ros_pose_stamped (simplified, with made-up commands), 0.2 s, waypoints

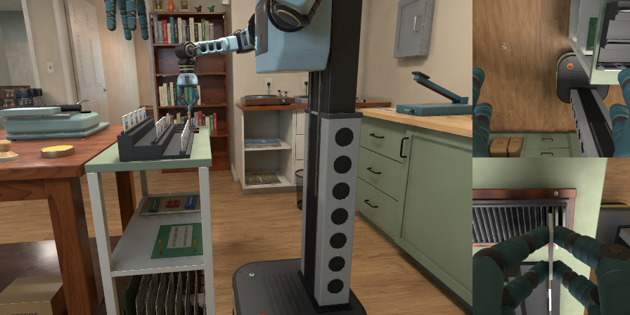R 358 -353 908, 0 0 -100, -100 0 0, 0, tips 19 -6 130, 19 6 130, -19 6 130, -19 -7 130. L 438 269 1114, 0 0 -100, 0 -100 0, 112, tips 19 66 131, 19 -66 131, -19 -66 131, -19 66 131. Base. Camera 293 964 1005, -9 -97 -24, -99 10 -2
right_pose: {position: {x: 0.3582, y: -0.3533, z: 0.9083}, orientation: {x: -0.708, y: 0.707, z: 0.002, w: 0.000}}
right_gripper: {position: 0.0000}
right_thumb: {thumb_x: 0.0186, thumb_y: -0.0063, thumb_z: 0.1295}
right_index: {index_x: 0.0186, index_y: 0.0063, index_z: 0.1303}
right_middle: {middle_x: -0.0186, middle_y: 0.0056, middle_z: 0.1303}
right_ring: {ring_x: -0.0186, ring_y: -0.0071, ring_z: 0.1300}
left_pose: {position: {x: 0.4380, y: 0.2688, z: 1.1140}, orientation: {x: -1.000, y: 0.000, z: 0.001, w: 0.000}}
left_gripper: {position: 0.1117}
left_thumb: {thumb_x: 0.0186, thumb_y: 0.0661, thumb_z: 0.1310}
left_index: {index_x: 0.0186, index_y: -0.0661, index_z: 0.1311}
left_middle: {middle_x: -0.0186, middle_y: -0.0661, middle_z: 0.1311}
left_ring: {ring_x: -0.0186, ring_y: 0.0661, ring_z: 0.1310}
base: {forward: 0.0000, left: 0.0000, turn_left: 0.000}

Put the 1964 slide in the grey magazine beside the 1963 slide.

right_pose: {position: {x: 0.3581, y: -0.3530, z: 0.8761}, orientation: {x: -0.714, y: 0.700, z: 0.010, w: -0.005}}
right_thumb: {thumb_x: 0.0186, thumb_y: 0.0142, thumb_z: 0.1171}
right_index: {index_x: 0.0186, index_y: -0.0261, index_z: 0.1064}
right_middle: {middle_x: -0.0186, middle_y: -0.0271, middle_z: 0.1062}
right_ring: {ring_x: -0.0186, ring_y: 0.0248, ring_z: 0.1071}
left_pose: {position: {x: 0.4379, y: 0.2691, z: 1.1140}, orientation: {x: -1.000, y: 0.000, z: 0.000, w: 0.000}}
base: {forward: -0.0001, left: -0.0001, turn_left: 0.000}
